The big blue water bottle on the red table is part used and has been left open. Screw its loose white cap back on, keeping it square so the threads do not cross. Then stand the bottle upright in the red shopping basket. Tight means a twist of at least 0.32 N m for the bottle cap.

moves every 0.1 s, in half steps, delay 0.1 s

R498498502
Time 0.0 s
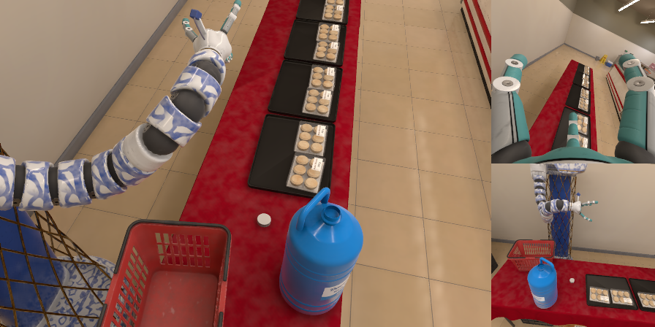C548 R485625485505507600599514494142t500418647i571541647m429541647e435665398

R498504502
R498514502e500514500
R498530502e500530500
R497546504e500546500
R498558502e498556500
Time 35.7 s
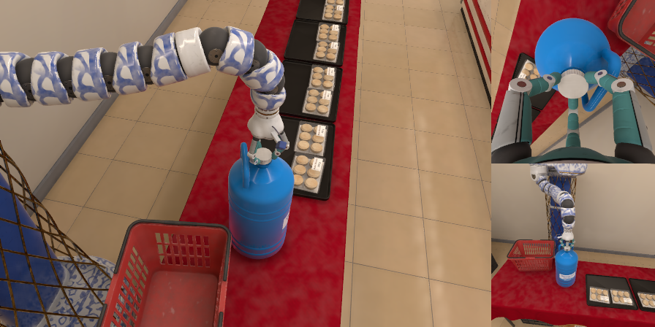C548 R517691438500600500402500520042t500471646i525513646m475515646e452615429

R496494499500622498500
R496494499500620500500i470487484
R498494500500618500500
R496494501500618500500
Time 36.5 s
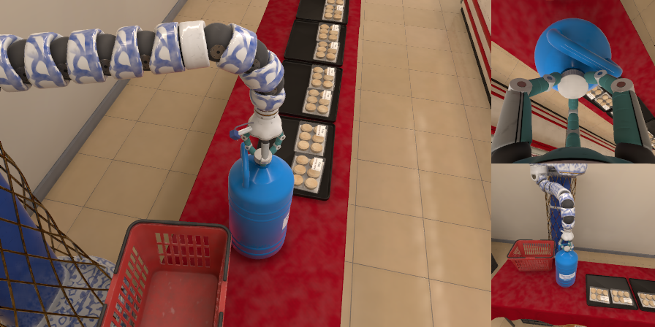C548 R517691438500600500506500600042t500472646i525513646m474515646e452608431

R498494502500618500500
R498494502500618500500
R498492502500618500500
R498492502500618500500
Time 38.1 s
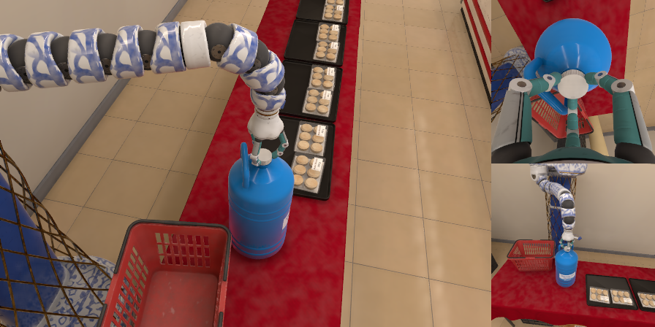C548 R518692438500600500551500414042t500471646i524515646m473514646e452608431

R496492499500564500500
R498492500500564500500
R498494500500564500500i469490485m526480484
R498494500500560500500
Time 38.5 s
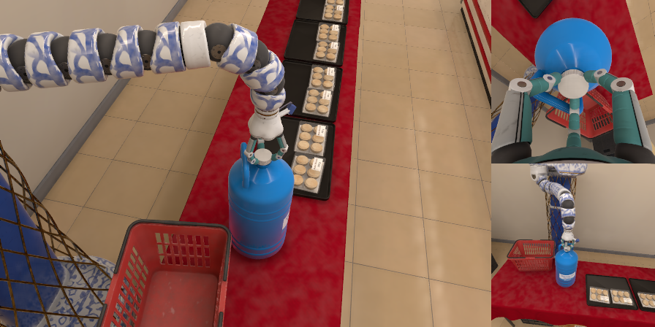C548 R518692438500600500515500401042t500472646i526511646m476518646e452608431

R496494497500548500500i467494485m524476484
R496492499500534500500
R496492499500526500500i466496485m523474484
R496498499500496500500
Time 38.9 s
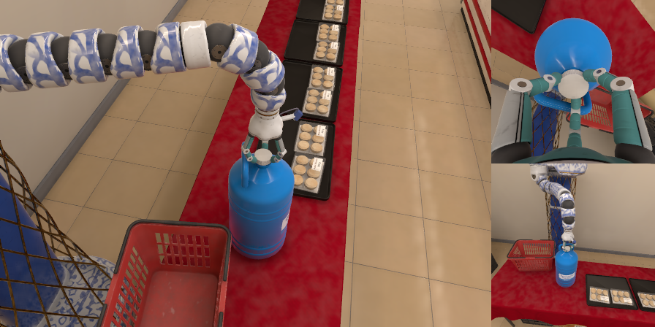C548 R518692438500600500486500401042t500472646i527510646m477519646e452608431

Ri465497484m523472483
hold
Rm523474484
hold
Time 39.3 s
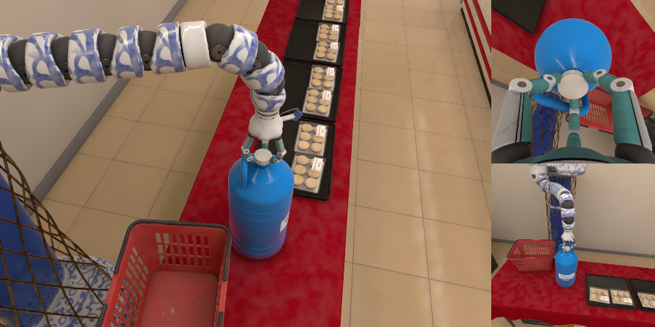C548 R518692438500600500488500401041t500472646i525511646m475517646e452609430

Rt500516494i475493489m521483489
Rt500506498i491499497m507493497
Rt500499500i501501500m499500500
Rt500497500i502502500m497501500
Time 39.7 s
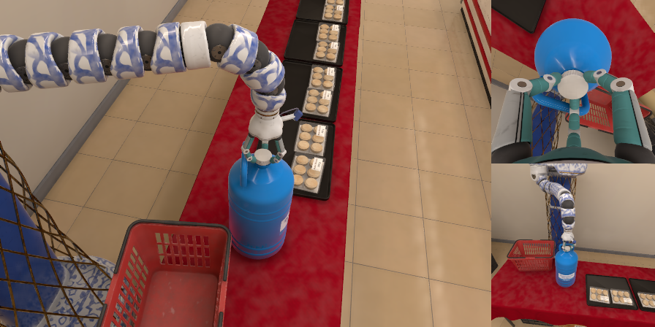C548 R518692438500600500489500401042t500472646i525511646m475518646e452609430

Rt500495500i503503500m496501500
Rt500494500i505505500m494501500
Ri505506500m494500500
Ri503504500m493500500
